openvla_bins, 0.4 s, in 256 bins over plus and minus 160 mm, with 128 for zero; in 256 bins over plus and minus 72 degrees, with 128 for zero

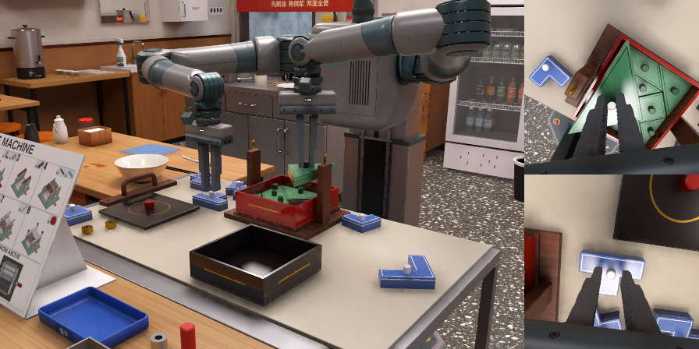R -135 28 1478, 1 96 29, -77 -18 61, 27. L 105 -30 1329, 1 96 29, -100 1 0, 13. Base. Camera 517, -1 -96 -29

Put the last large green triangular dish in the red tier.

128 128 128 128 128 128 54 128 141 132 128 128 128 0 128 128 128
